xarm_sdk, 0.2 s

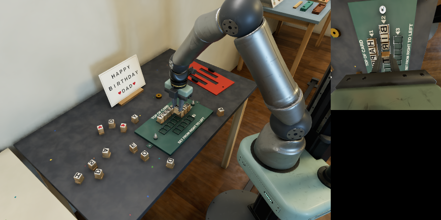R 261 -358 74, 0 0 -100, -51 86 0, 21. Base. Camera 594 367 786, -26 -69 -68, -93 36 0
arm.set_servo_cartesian([261.4, -358.2, 74.5, 180.0, 0.1, -149.2])
arm.set_gripper_position(162)
base.move(0.0, 0.0, 0.0)

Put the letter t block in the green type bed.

arm.set_servo_cartesian([260.8, -357.9, 73.0, 179.8, -0.1, -149.9])
arm.set_gripper_position(0)
base.move(-0.1, 0.0, 0.0)
